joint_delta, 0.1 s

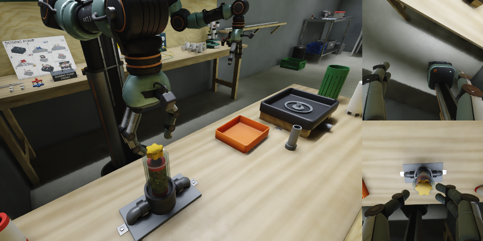R joints 37 24 55 19 -95 98, 578 -452 215, 0 0 -100, -37 -93 0, 52, tips 0 -35 145, 12 34 146, -12 34 146. L joints 19 15 85 14 -105 89, 517 334 204, 0 0 -100, 0 -100 0, 126, tips 0 75 145, 12 -74 147, -12 -74 147. Torso joints 901. Base. Camera 794 -697 455, -44 73 -52, 86 50 -3

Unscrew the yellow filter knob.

R500495469494532720500t500500500i500500500m500500500 B500500500
